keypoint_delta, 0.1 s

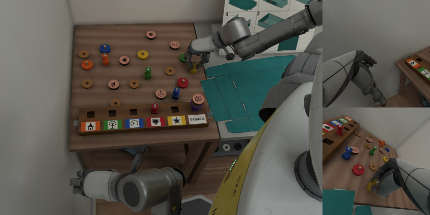R 204 903 743, 0 100 0, -98 0 19, 9, tips 17 38 134, 25 64 135, 7 64 135, -11 43 70. L -105 791 242, -3 94 35, 100 2 4, 104, tips 9 10 133, 25 -112 135, 6 -113 135, -11 -113 131. Base. Camera 1718, 6 86 51, 100 -7 0

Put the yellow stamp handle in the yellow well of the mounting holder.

R500500500491500502509500499t501513496i499494498m499493497r500500497 L500500500 B500500500
